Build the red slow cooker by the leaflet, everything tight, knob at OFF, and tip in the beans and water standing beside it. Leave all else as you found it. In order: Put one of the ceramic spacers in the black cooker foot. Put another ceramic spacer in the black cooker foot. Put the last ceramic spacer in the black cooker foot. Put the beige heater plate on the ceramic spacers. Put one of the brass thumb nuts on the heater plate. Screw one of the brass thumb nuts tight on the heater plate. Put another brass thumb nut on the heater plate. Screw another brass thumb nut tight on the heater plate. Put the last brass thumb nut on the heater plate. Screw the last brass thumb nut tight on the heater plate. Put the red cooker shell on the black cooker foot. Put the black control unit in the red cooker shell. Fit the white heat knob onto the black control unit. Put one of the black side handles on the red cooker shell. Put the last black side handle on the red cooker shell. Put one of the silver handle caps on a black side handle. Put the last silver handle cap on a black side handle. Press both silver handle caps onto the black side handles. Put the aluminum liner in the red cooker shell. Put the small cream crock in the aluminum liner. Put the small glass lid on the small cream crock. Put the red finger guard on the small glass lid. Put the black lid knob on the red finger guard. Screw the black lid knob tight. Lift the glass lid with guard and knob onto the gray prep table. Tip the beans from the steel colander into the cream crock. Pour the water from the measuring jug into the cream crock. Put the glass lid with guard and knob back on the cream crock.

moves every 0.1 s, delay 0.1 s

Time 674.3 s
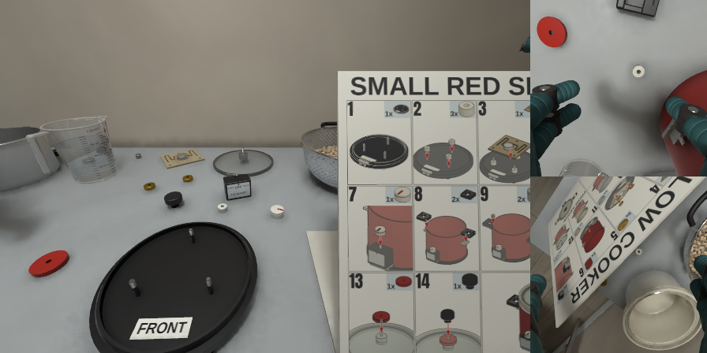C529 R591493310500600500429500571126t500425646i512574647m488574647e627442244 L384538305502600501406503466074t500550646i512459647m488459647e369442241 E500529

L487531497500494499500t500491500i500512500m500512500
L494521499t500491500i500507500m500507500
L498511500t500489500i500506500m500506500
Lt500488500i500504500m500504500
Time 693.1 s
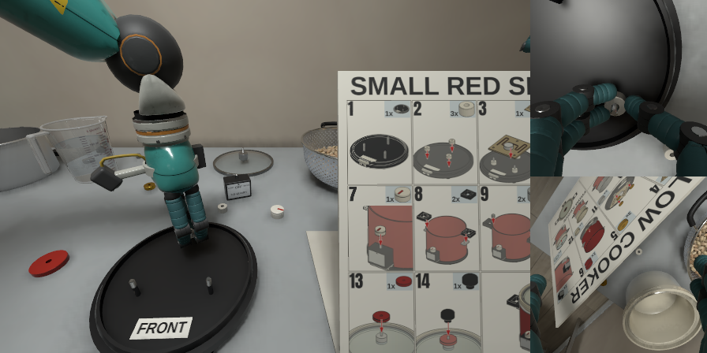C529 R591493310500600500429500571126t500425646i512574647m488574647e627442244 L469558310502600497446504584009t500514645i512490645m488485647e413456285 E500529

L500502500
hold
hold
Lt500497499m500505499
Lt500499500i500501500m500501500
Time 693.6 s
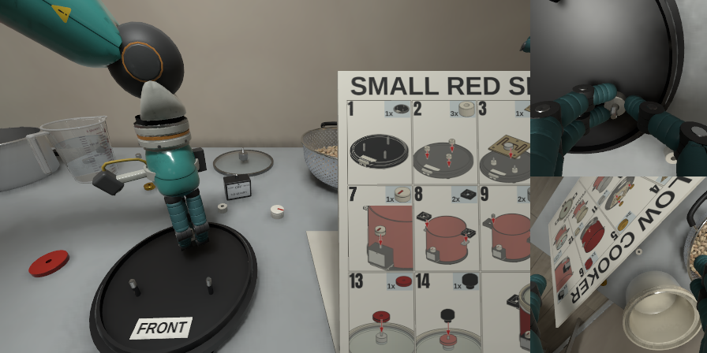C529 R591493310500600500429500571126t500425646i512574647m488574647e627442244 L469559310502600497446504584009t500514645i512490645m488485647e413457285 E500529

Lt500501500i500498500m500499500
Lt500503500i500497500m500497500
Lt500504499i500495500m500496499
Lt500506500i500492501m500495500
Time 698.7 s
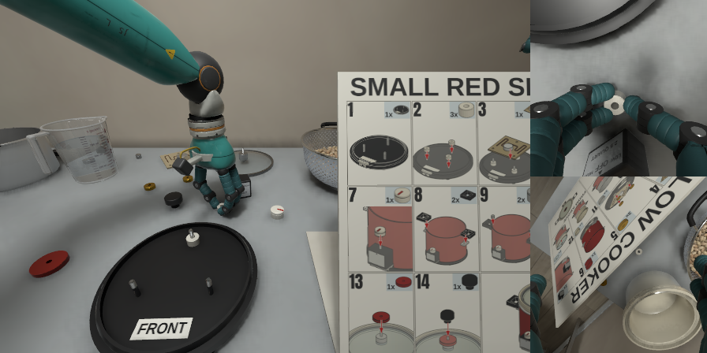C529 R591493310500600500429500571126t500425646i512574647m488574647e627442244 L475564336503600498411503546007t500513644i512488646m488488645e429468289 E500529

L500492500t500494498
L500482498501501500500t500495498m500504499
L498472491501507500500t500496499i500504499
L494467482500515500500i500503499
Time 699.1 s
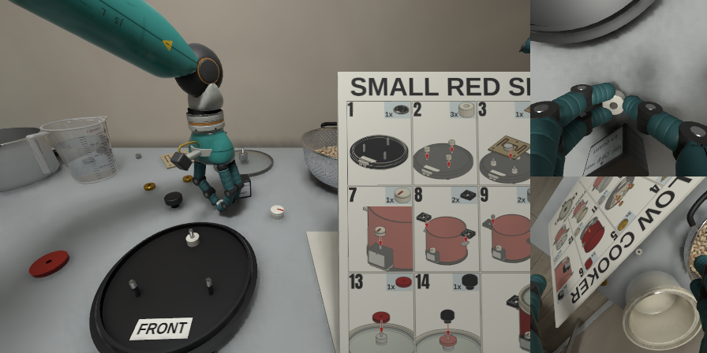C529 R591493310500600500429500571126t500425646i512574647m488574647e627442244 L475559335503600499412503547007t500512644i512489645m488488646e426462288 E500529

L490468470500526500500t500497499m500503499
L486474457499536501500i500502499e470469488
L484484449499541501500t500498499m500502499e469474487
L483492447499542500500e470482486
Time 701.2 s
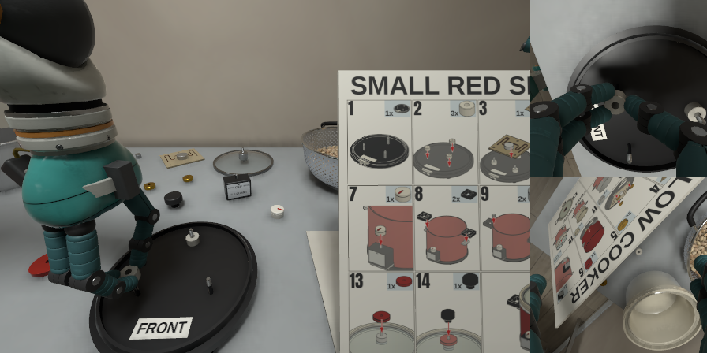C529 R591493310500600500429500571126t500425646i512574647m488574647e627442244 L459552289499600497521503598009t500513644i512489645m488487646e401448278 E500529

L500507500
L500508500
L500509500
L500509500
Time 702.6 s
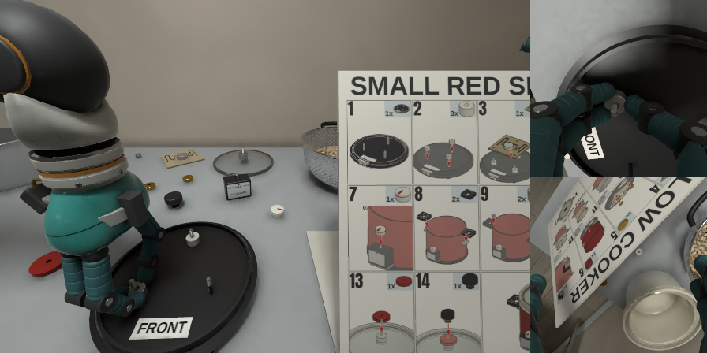C529 R591493310500600500429500571126t500425646i512574647m488574647e627442244 L459559289499600497521503598009t500513645i512488646m488487646e403453280 E500529

Lt500504500i500497500m500497500
Lt500504500i500496500m500496500
Lt500506500i500493500m500494500
Lt500507500m500496500
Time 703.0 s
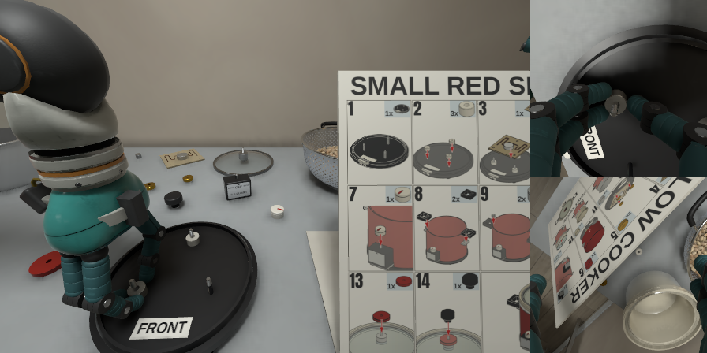C529 R591493310500600500429500571126t500425646i512574647m488574647e627442244 L459559289499600497521503598015t500517645i512485646m488483646e403453280 E500529

Lt500507501i500496501
hold
hold
hold
L500492500t500502501
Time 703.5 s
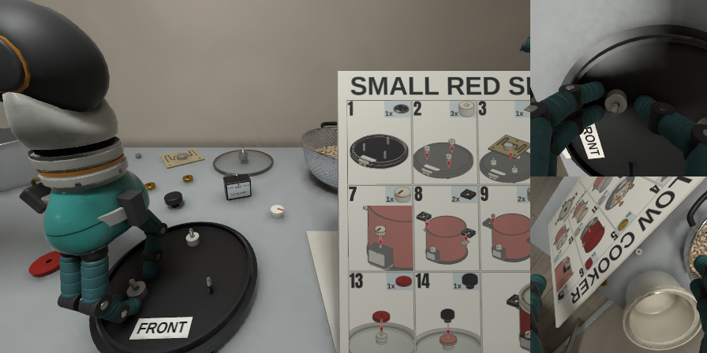C529 R591493310500600500429500571126t500425646i512574647m488574647e627442244 L459559289499600497521503598027t500523645i512479647m488480646e403453280 E500529

L500481500
L500469500t500499500
L500461500t500497500e493473489
L500454500e494470487
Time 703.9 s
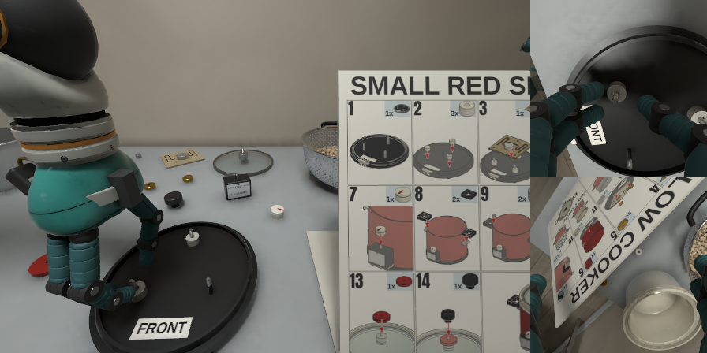C529 R591493310500600500429500571126t500425646i512574647m488574647e627442244 L459549289500600497521503598028t500524646i512479647m488480646e400445276 E500529

L501452500e493471485
L500451500
L500450500
L500451499
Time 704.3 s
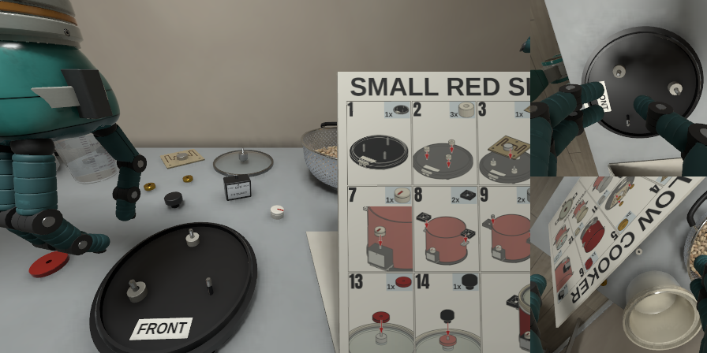C529 R591493310500600500429500571126t500425646i512574647m488574647e627442244 L459531289500600497521503598026t500522646i512479647m488480646e397437271 E500529

L500451500
L501451500
L501451500e499479485
L500455500e501480486
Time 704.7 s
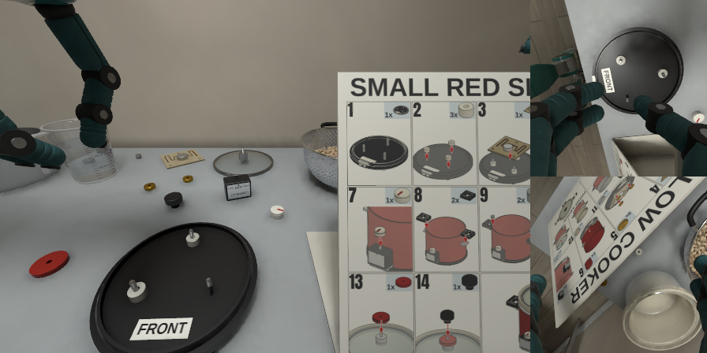C529 R591493310500600500429500571126t500425646i512574647m488574647e627442244 L460507289500600497521503598026t500522646i512479647m488480646e394425262 E500529

L500460500t500502500i500498500m500497500
L500469500
L500481500m500498500
L500491500
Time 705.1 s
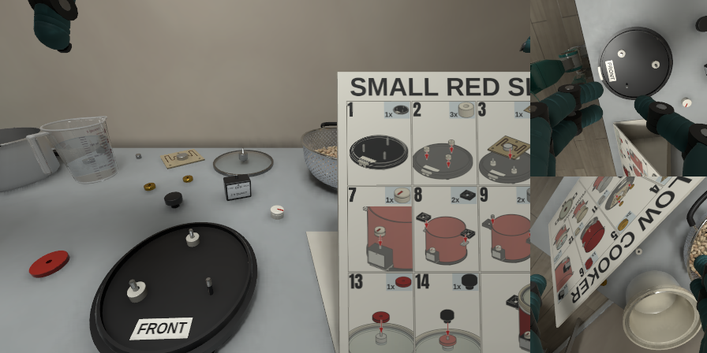C529 R591493310500600500429500571126t500425646i512574647m488574647e627442244 L459492289500600497521503598029t500524646i512478647m488477646e393421258 E500529

L500496501
hold
hold
hold
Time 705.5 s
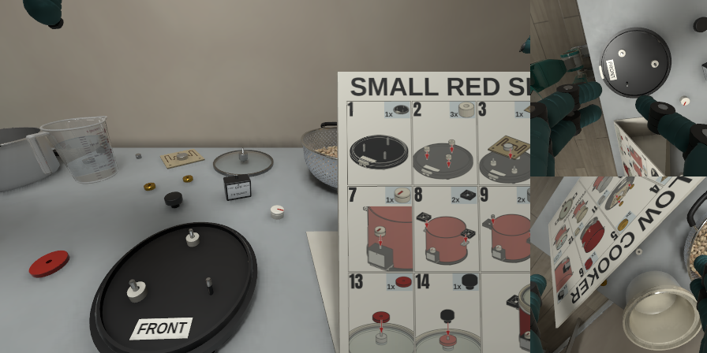C529 R591493310500600500429500571126t500425646i512574647m488574647e627442244 L459490289500600497521503598030t500524646i512477647m488477646e394420258 E500529

B501500495
B502498487
B504497477
B506495468
B508494459
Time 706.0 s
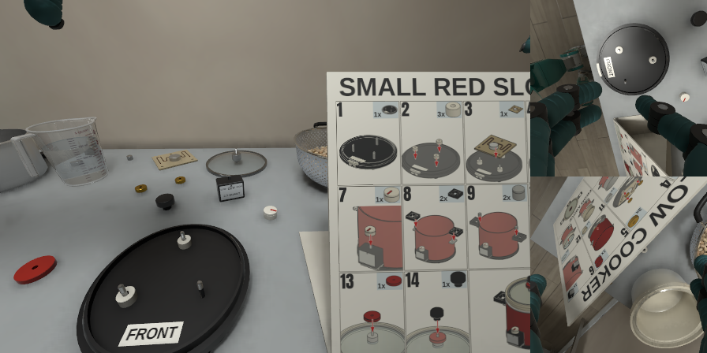C529 R591493310500600500429500571126t500425646i512574647m488574647e627442244 L459490289500600497521503598030t500524646i512477647m488477646e394420258 E500529

B509492451
B510491444
B511490436
B512489431
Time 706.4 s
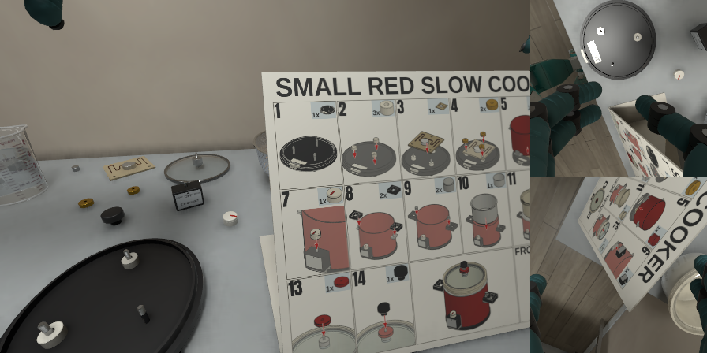C529 R591493310500600500429500571126t500425646i512574647m488574647e627442244 L459490289500600497521503598030t500524646i512477647m488477646e394420258 E500529

B513488426
B514488423
B515488419
B515487417
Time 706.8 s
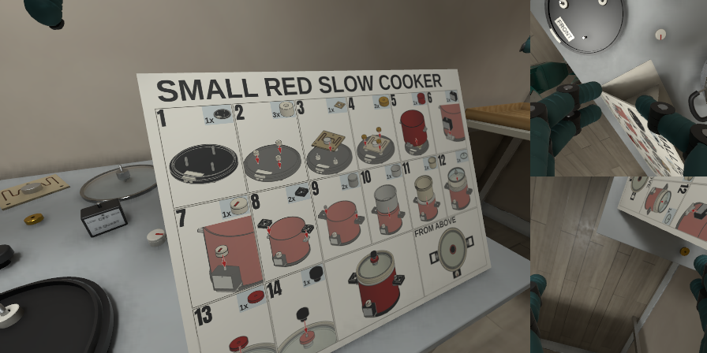C529 R591493310500600500429500571126t500425646i512574647m488574647e627442244 L459490289499600497521503598030t500524646i512477647m488477646e394420258 E500529

B514487418
L501500499 B514487419
B514487420
B514488423
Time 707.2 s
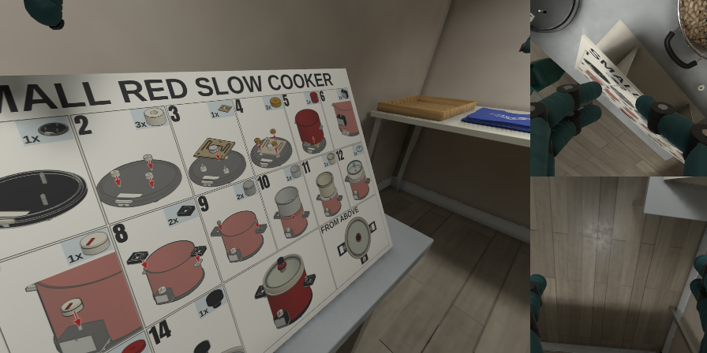C529 R591493310500600500429500571126t500425646i512574647m488574647e627442244 L460490289499600497521504598030t500524646i512477647m488477646e394420258 E500529

B513489427
B512490432
B511490438
B510491445
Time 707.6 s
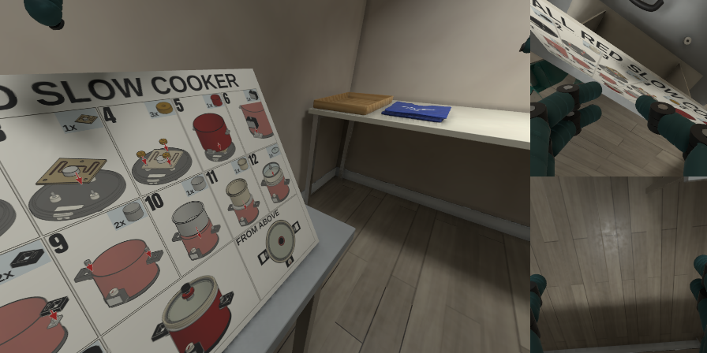C529 R591493310500600500429500571126t500425646i512574647m488574647e628442241 L460490289499600497521504598030t500524646i512477647m488477646e396420261 E500529

B509493453
B507494462
B505496470
B504497480
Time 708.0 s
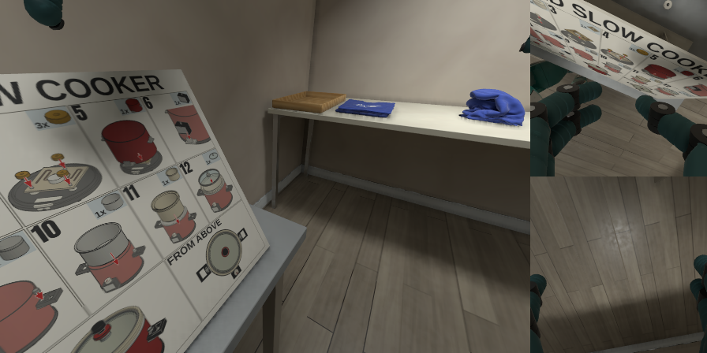C529 R591493310500600500429500571126t500425646i512574647m488574647e627442244 L460490289499600497521504598030t500524646i512477647m488477646e394420258 E500529

B502499489
hold
hold
hold
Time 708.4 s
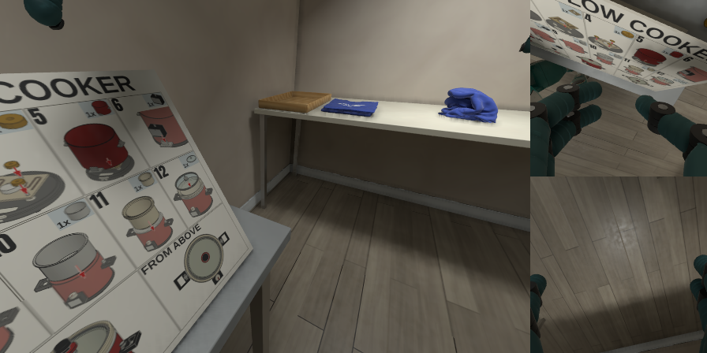C529 R591493310500600500429500571126t500425646i512574647m488574647e627442244 L460490289499600497521503598030t500524646i512477647m488477646e394420258 E500529

hold
hold
hold
hold
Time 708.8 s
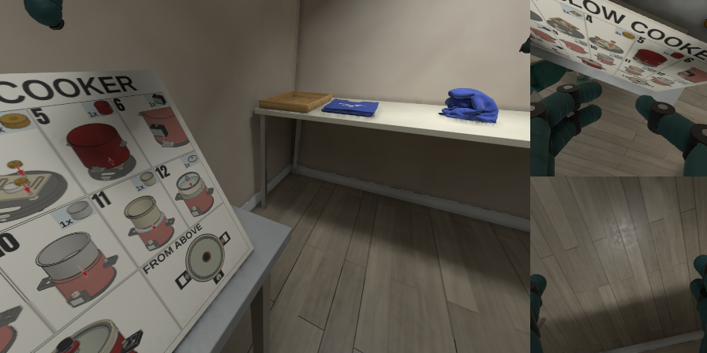C529 R591493310500600500429500571126t500425646i512574647m488574647e627442244 L460490289500600497521503598030t500524646i512477647m488477646e394420258 E500529

E502500
E519500
E548500
E581500
E604500
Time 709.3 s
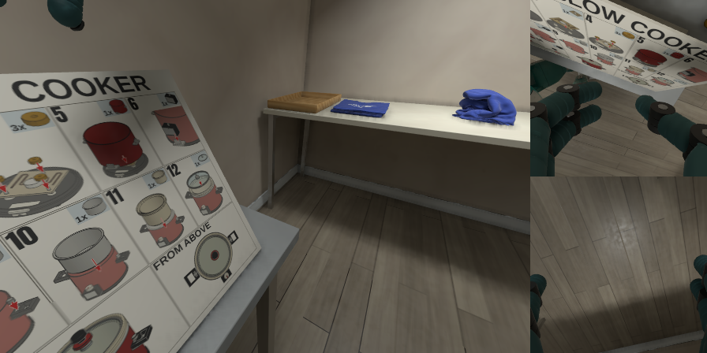C529 R597493303500600500434500575126t500425646i512574647m488574647e628442235 L464490291499600497528503596030t500524646i512477647m488477646e396420265 E504529

E610500
E596500
E565500
hold
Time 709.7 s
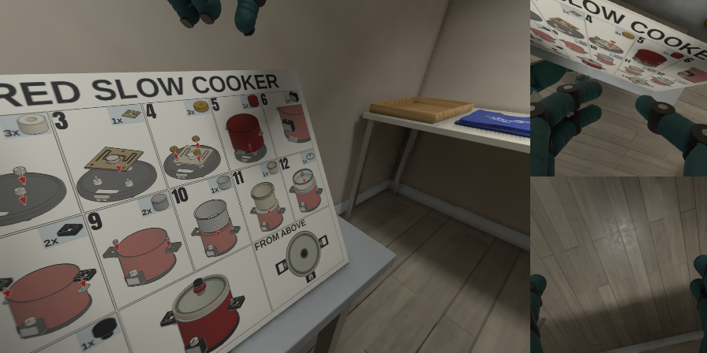C529 R621493249500600500476500597126t500425646i512574647m488574647e617442175 L498490300498600497569503572030t500524646i512477647m488477646e426420308 E531529

hold
hold
hold
hold
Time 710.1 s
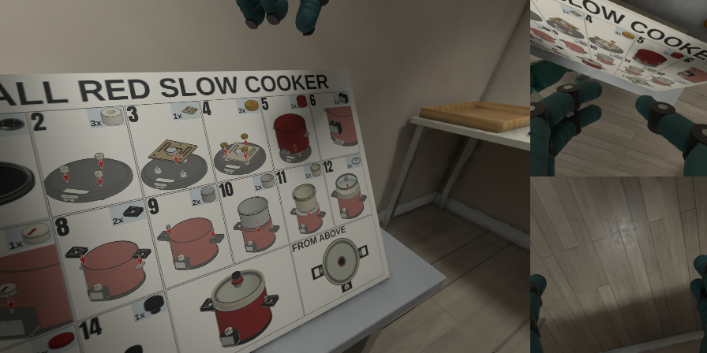C529 R622493240500600500484500599126t500425646i512574647m488574647e613442166 L504490300498600498574503567030t500524646i512477647m488477646e432420314 E536529

hold
L500490500
L499481503
L497481514500499500500
L494488527
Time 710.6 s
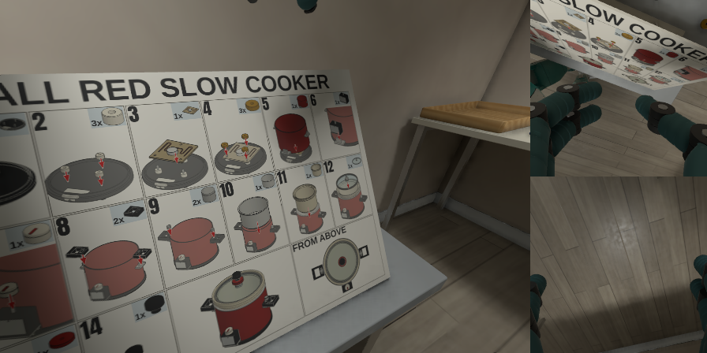C529 R622493240500600500484500599126t500425646i512574647m488574647e613442166 L503485301498600498574503567030t500524646i512477647m488477646e431419313 E536529

L490501540500498500500
L488513548500497500500
L488520553500497500500
L488524553500497500500e492514506
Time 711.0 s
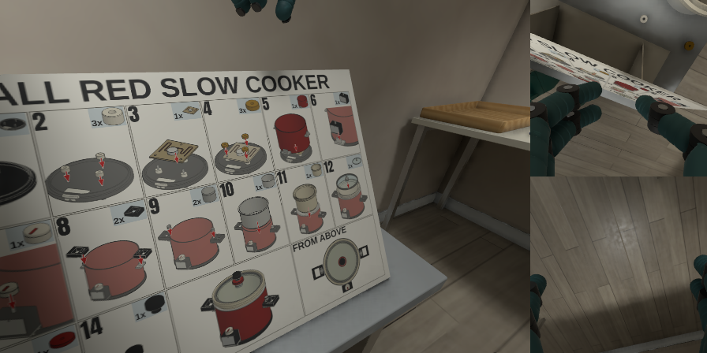C529 R622493240500600500484500599126t500425646i512574647m488574647e613442165 L498488322498600497571504570030t500524646i512477647m488477646e426425316 E536529

L489532547501497500500
L491540538501497500500
L494551527500497500500
L497555516501497500500
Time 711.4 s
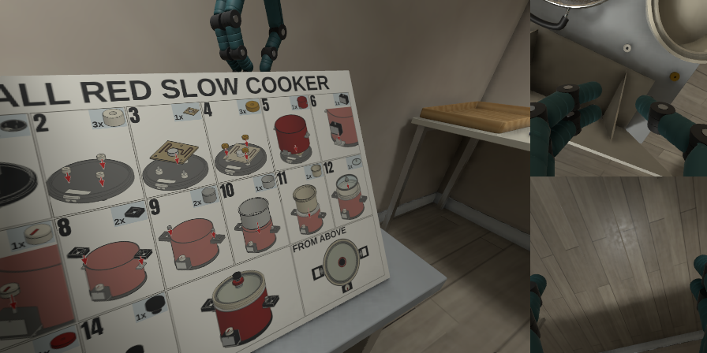C529 R622493240500600500484500599126t500425646i512574647m488574647e613442166 L494505339498600496568504573030t500524646i512477647m488477646e425433319 E536529

L498558509501497500500e507519509
L498558506501497499500e509520509
L499559504501497499500e510522509
L499557503
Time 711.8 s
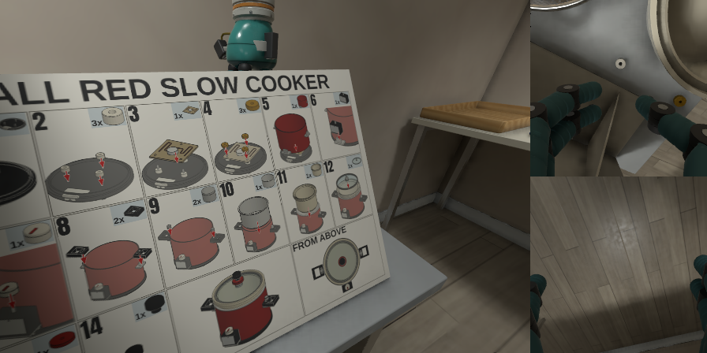C529 R622493240500600500484500599126t500425646i512574647m488574647e613442166 L493527342498600497565504576030t500524646i512477647m488477646e428440322 E536529

L500552502500499500500
L500545501
L501534500
L500523501
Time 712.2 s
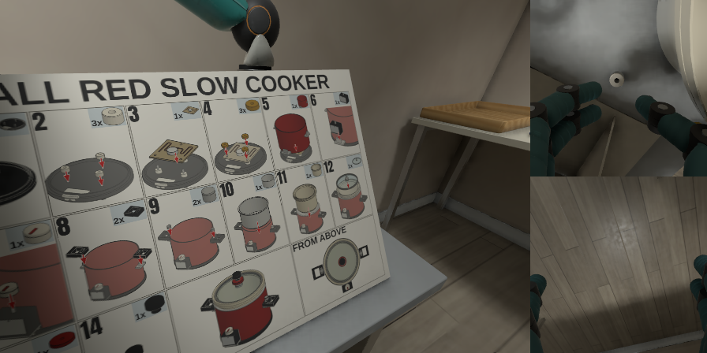C529 R622493240500600500484500599126t500425646i512574647m488574647e613442165 L493548342497600497564504576030t500524646i512477647m488477646e433450326 E536529

L499511500
L500503500
hold
hold
L500508499
